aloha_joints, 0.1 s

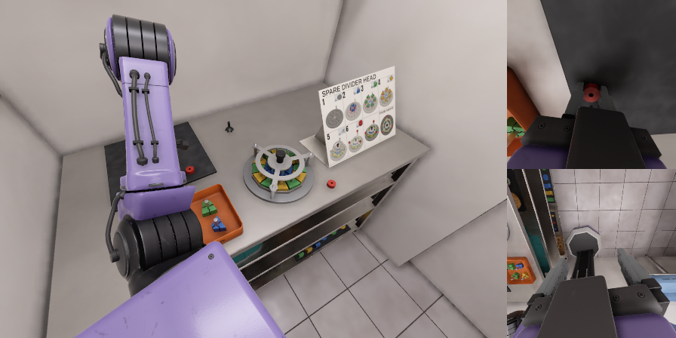R joints 151 45 65 107 -3 -123 99, 388 -170 385, 0 0 -100, 0 -100 0, 94. L joints 150 39 -70 106 40 -38 61, 160 651 26, 0 0 -100, 47 88 0, 29. Torso joints 734. Base. Head 52 48. Camera 99 62 629, 41 53 -74, 79 -62 0
[2.623, 0.689, -1.215, 1.843, 0.703, -0.657, 1.072, 0.31, 2.632, 0.784, 1.142, 1.871, -0.044, -2.146, 1.730, 1.00, 0.734, 0.000, 0.000, 0.000, 0.906, 0.838]

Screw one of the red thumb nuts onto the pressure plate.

[2.630, 0.670, -1.225, 1.850, 0.705, -0.673, 1.078, 0.21, 2.632, 0.785, 1.142, 1.871, -0.044, -2.146, 1.730, 1.00, 0.734, 0.000, 0.000, 0.000, 0.905, 0.837]
